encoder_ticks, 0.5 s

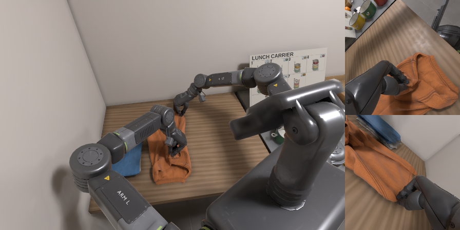R joints 103 35 -125 62 -32 39 120, 637 -212 16, 3 4 -100, 54 84 5, 0, tips 14 39 125, 24 48 125, 4 49 125, -10 42 56, -22 41 51. L joints 102 14 -103 89 107 -67 -46, 442 -12 46, 17 33 -93, 41 84 37, 0, tips 14 -39 125, 25 -47 125, 6 -51 126, -10 -43 56, -22 -42 51. Torso joints 223. Base. Camera 13 264 764, 60 -40 -69, -59 -80 -4
3225,2446,630,2756,1681,2488,3416,0,14,39,125,24,48,125,4,49,125,-10,42,56,-22,41,51,3207,2210,875,3064,3261,1285,1529,0,14,-39,125,25,-47,125,6,-51,126,-10,-43,56,-22,-42,51,223,0,0,2048

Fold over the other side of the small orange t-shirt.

3238,2458,636,2774,1682,2485,3417,0,17,64,115,21,38,120,5,39,120,-11,44,55,-22,42,50,3208,2211,875,3066,3261,1286,1530,0,17,-64,115,20,-37,120,5,-40,120,-10,-43,56,-21,-41,51,223,0,0,2048
